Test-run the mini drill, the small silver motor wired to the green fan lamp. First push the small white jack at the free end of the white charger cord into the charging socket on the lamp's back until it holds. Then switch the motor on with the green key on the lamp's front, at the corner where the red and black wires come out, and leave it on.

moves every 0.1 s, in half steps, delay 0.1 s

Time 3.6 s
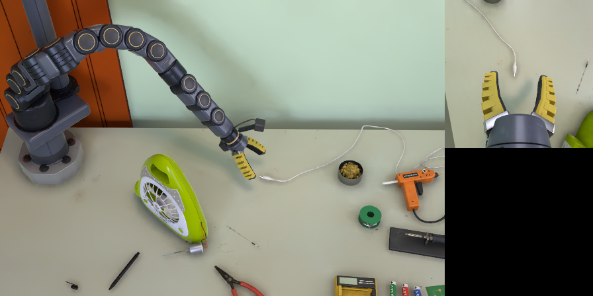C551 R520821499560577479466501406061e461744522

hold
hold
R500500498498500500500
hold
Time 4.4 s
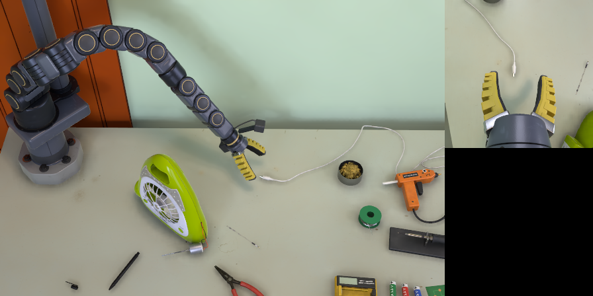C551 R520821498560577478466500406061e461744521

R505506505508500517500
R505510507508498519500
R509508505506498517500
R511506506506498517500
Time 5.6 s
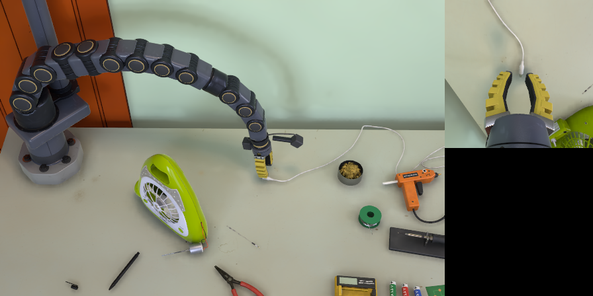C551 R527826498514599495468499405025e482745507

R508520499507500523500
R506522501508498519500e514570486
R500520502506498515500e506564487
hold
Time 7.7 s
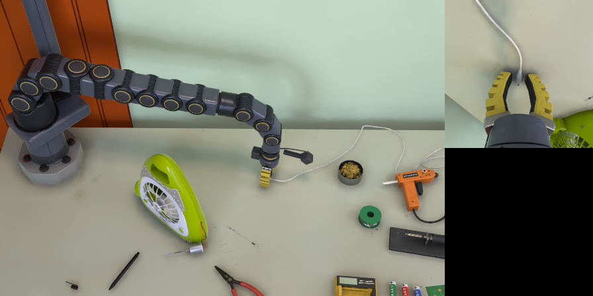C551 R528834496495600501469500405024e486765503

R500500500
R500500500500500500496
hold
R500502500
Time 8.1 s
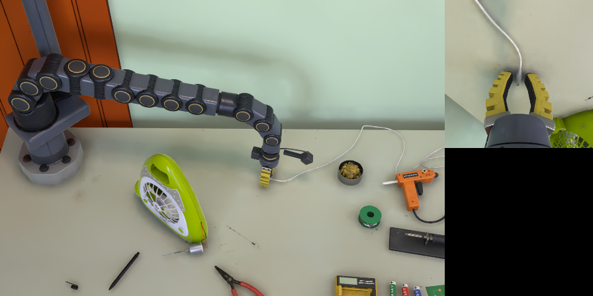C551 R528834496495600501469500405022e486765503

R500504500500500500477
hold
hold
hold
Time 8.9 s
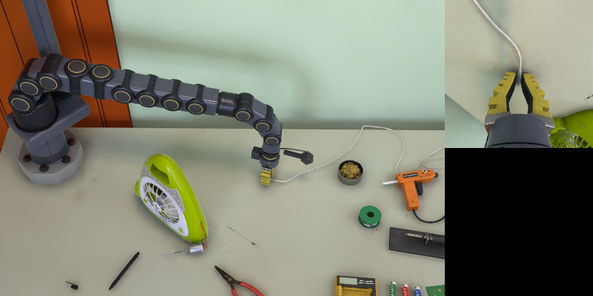C551 R528834496496600501469500405003e486765503

R498488502498504500500
R494482499494506499500
R486482498486512496500
R478482497481518493500
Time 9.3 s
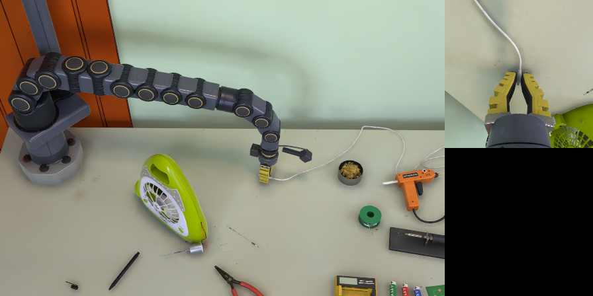C551 R526831496497600496464495407002e485758505

R474482499477522493500
R472484498475524493500
R472484500473524492500
R472486498472524494500
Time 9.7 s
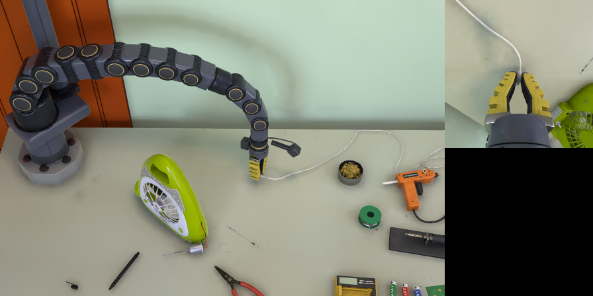C551 R520827496500598479448482416002e483747512

R472486498473524492500
R470488498473524492500
R474484497473524492500
R472486496475524493500
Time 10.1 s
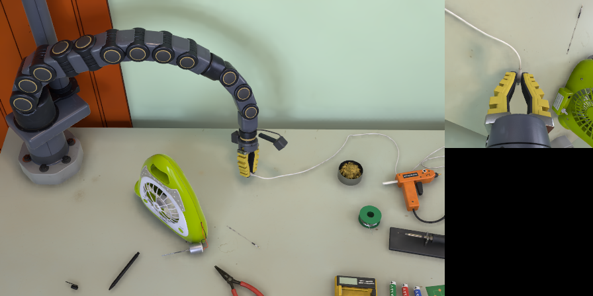C551 R515825496500592461435471430002e481744518

R472486498475524493500
R470486498473524492500
R470486496473524492500
R472484496473524492500
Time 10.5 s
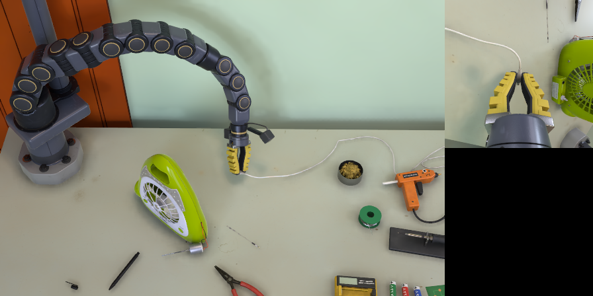C551 R509822495497583444422463449002e479742525

R474484499473526492500
R474486499473526492500
R472488498473524492500
R472486496473524492500
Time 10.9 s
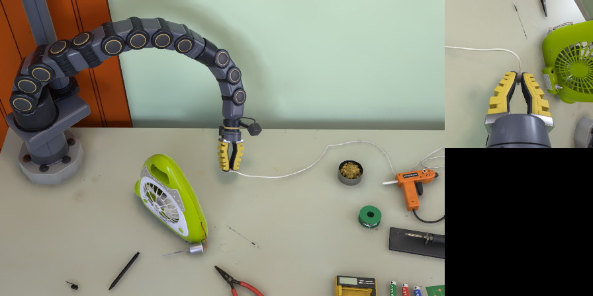C551 R503818495490571430413460472002e477744531

R474488497475524493500
R472490496475524493500
R474494495473524492500
R475494491473524492500
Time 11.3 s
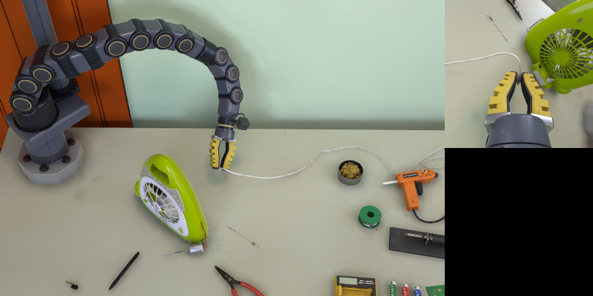C551 R496816494479555419407463499002e477750536

R477496491473524492500
R479500491475524493500
R478502487474524495500e512538502
R480502485473524492500
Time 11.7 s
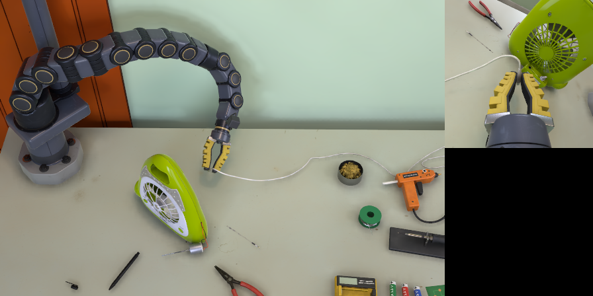C551 R491816492466540415407470523002e479757536

R482506486473524492500
R482508484475524493500
R482510482475522493500e511546493
R482512482473524492500e510550499
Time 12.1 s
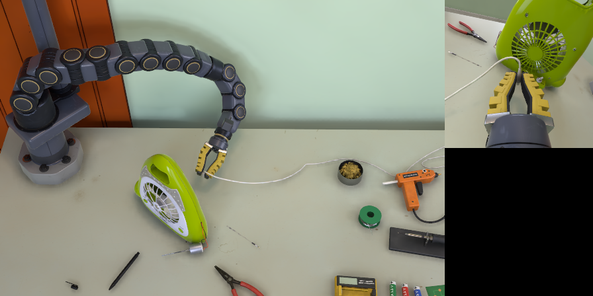C551 R488817489454527415411480542002e481764535

R482510484473524492500e506554501
R482512486476522495500e499560504
R489512491485516494500e492558517
R491506493488510496500e485548522
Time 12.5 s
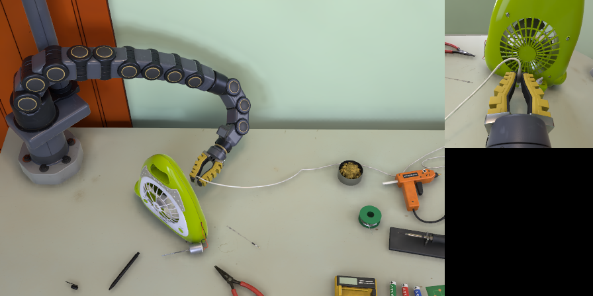C551 R484820485440514421420495560002e481779536

R495498495e488524515
R498498498498500500500e495508505
hold
hold
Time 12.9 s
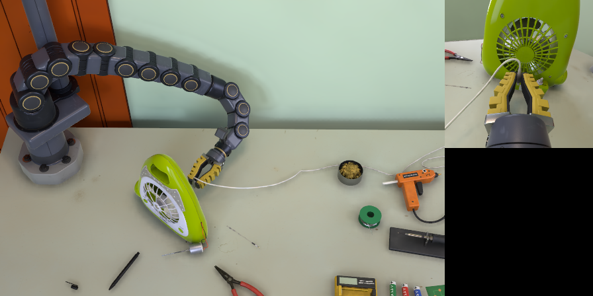C551 R483819484439512421421498561002e480782538

hold
R495502495
R491502491
R487502488498502498500e504486486
R484504486e504486482
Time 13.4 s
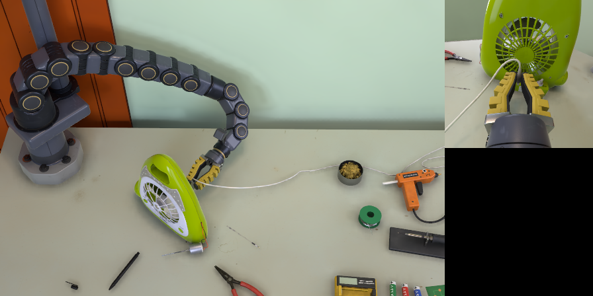C551 R482819483439512421421498561002e480782537

R480506483498502500500e502490484
R482506484498502500500
R487506488
R491508493
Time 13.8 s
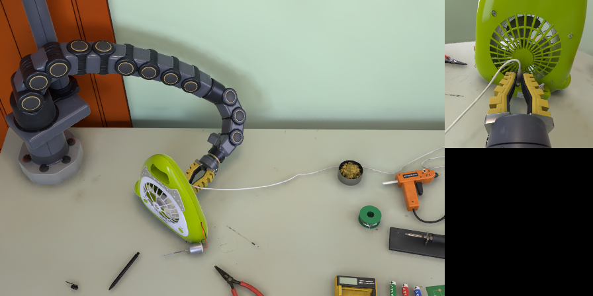C551 R478820480438511422422499562002e480780534

R495508495
R498506498
hold
hold
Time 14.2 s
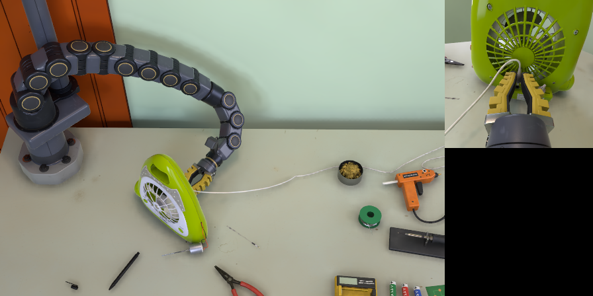C551 R477822479438511422422500562002e480781533

hold
R498504500
R498508498
R500508498
R500508500
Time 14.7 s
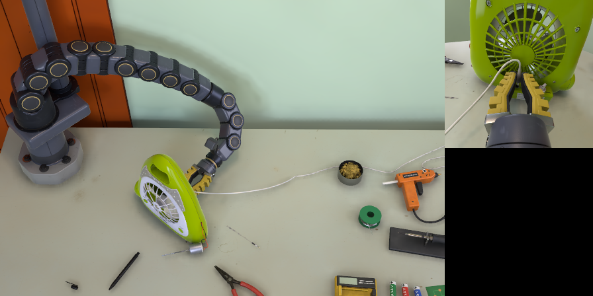C551 R477823478438511422422500562002e480782533

R500506500
R500504500
hold
R500502500
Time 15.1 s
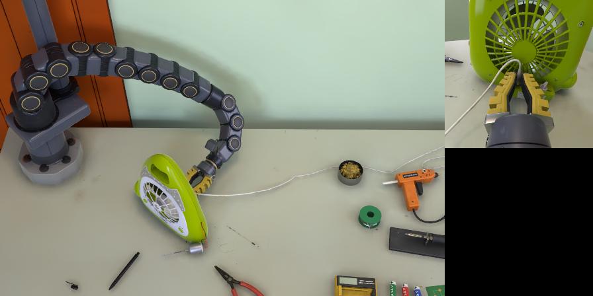C551 R477824478438511422422500562002e480783533

hold
hold
R500504500
R500506500
R500508500
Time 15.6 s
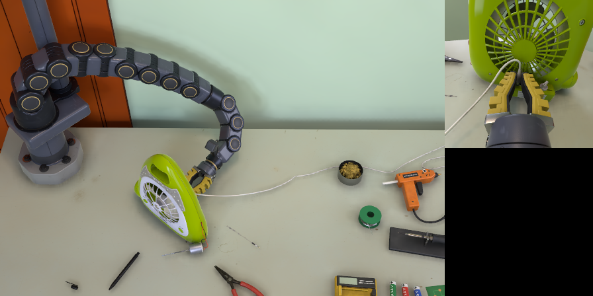C551 R477825478438511422422500562002e480784533

R500508500
R500508500e503502494
R500510500e503500490
hold
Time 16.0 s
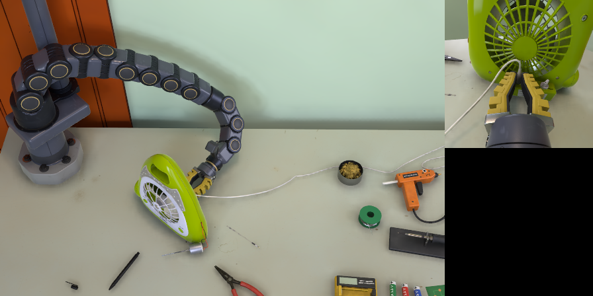C551 R477826478438511422422499562002e480784533

hold
hold
R500500500
R500498500
hold
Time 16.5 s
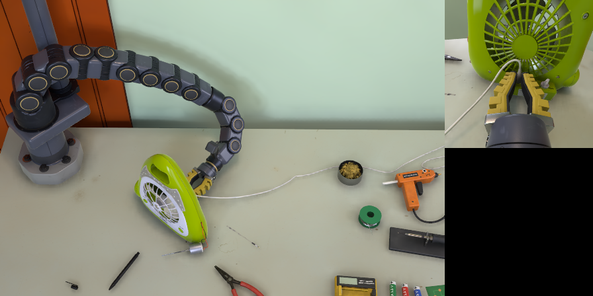C551 R477826479438511422422499562002e480784532

R500498500
R500498500498500500500
hold
hold
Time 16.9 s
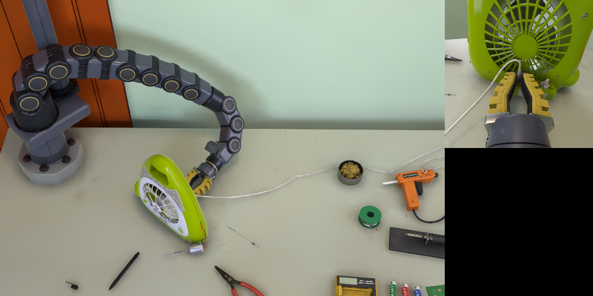C551 R477826478438511422422500562002e480784532

R500500500500500500512
hold
hold
hold
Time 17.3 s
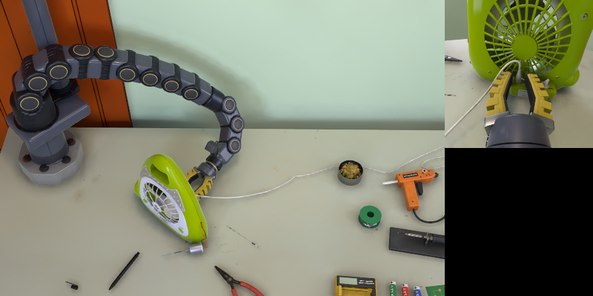C551 R477826478438511422422500562020e480784532

hold
hold
R507496505504500497480
R513492512509500493500
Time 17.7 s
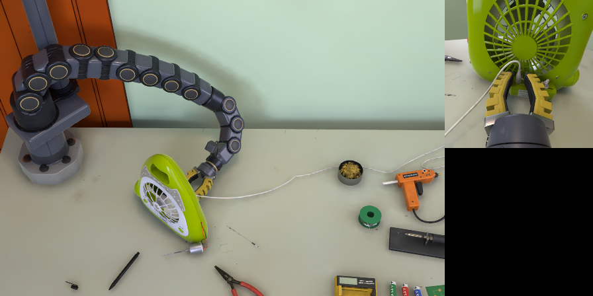C551 R477826478438511422422500562020e480784532

R519486521513496490500
R523480525518492488518
R525474525520488486500
R523472525522482487500
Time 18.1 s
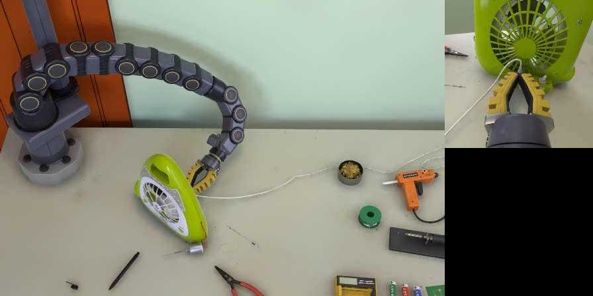C551 R481823482441522422420500560000e481775534

R523466523522478487500
R522462517522476487500
R521456507519472490500
R521450497517470494500
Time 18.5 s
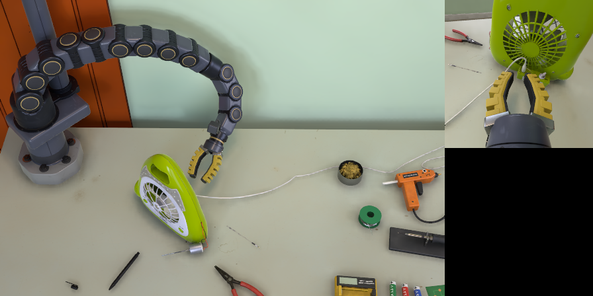C551 R486816487457540419411499547020e480756535

R520442483515468496500
R522438473513468496500
R521434466510466497500
R519432462510466499500
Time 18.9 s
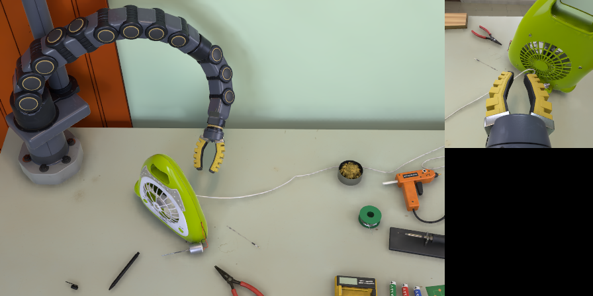C551 R490804484479551417403499524020e475737531

R519432462510466501500
R519430462510464501500
R515434460510464499500e454428452
R513440459508466499500e452434447
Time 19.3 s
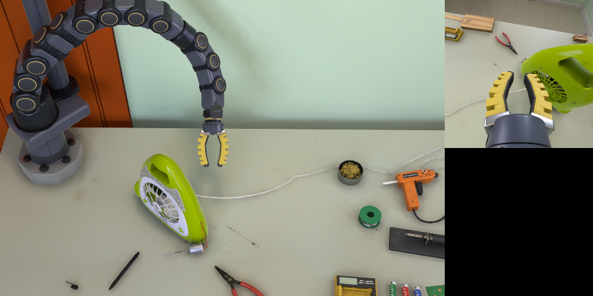C551 R495789476501557418400498498020e466720523

R503446458508466501500
R498450455508464501500
R486460452508464501500
R478466451508464501500
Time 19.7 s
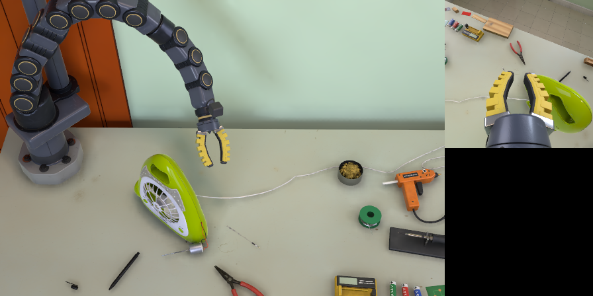C551 R495776466524563426405499468020e452705510

R468474449506464503500
R462480449506464501500
R460490452506470501500e456484478
R457500458505476505500e454486448
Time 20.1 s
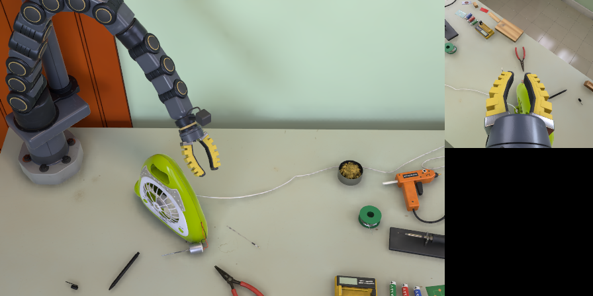C551 R490771456541565436416500446020e443700505

R460502467505476505500
R458504464504472503500
R459508462502466502500
R459510462502462502500
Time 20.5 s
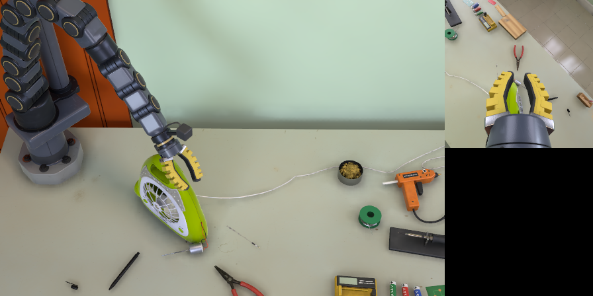C551 R480771448550569447427500431020e430697488

R456514466500462502480
R459520472500462502500e406538415
R465526477498462502500
R470532482496462499500
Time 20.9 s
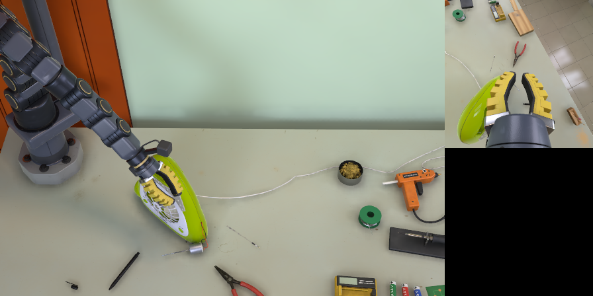C551 R470775439562570464451498413000e405704464

R473538488498462500500
R477540493496462501500
R480544497494462501500
R480548499494464499500
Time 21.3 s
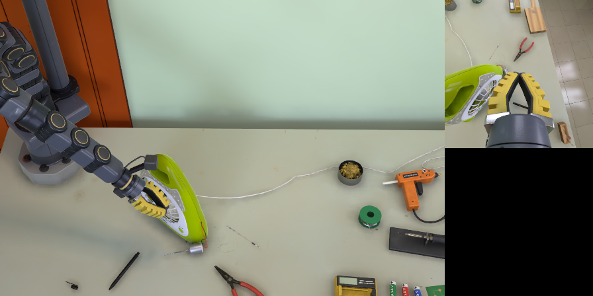C551 R464782437569570479474496404000e396713456

R480546499494464499500
R480546499494464499500
R482550502496464499500
R485552504494464497500
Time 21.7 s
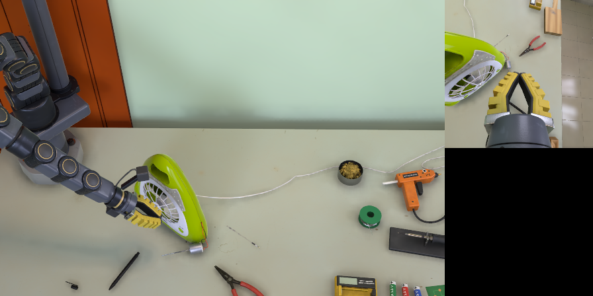C551 R460793437572569494501492400000e391723449

R489558505494464497500
R497564508495464495500
R501572510497464492500e530558472
R501562510497470492500e531550476
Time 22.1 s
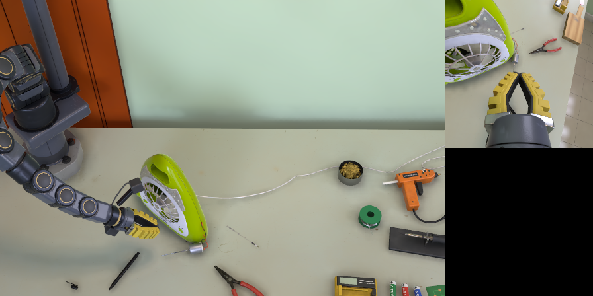C551 R457806438573568512527488404000e392734443

R501546508497478494500e526538483
R501526504499488496500e515522492
R502510502e506508497
hold
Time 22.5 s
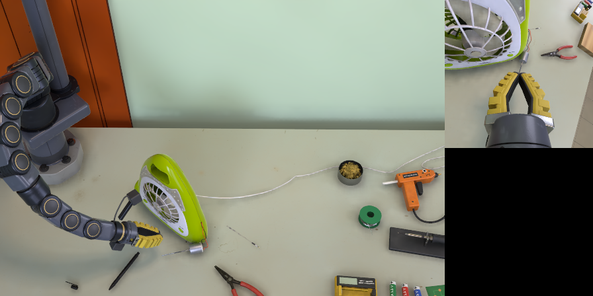C551 R458816440573564524542485411000e398742439

hold
hold
hold
R509520495
R519540492e537530495
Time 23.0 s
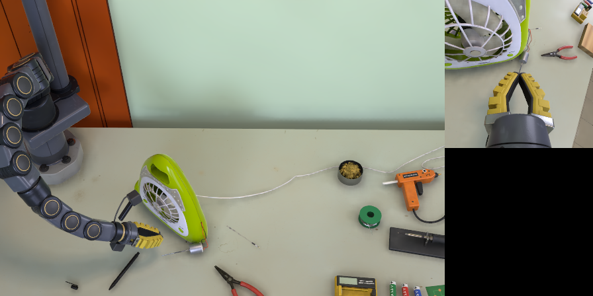C551 R458817440573564523542484411000e399744439

R527548495e549534494
R530542504e549532498
R527526510
R524512517
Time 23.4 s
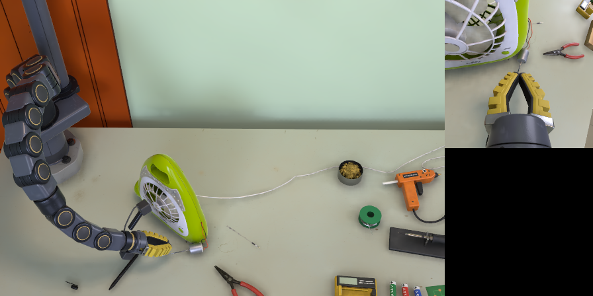C551 R463825439573564524543484411000e407749438

R530502530
R536500537
R525500525
R505500507
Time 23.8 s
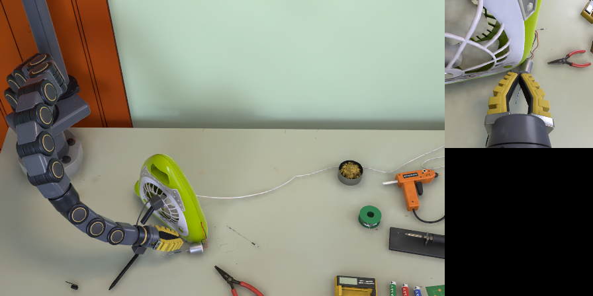C551 R469827445573564523542484411000e412751441

R482496484
R468496468
R475498475
hold
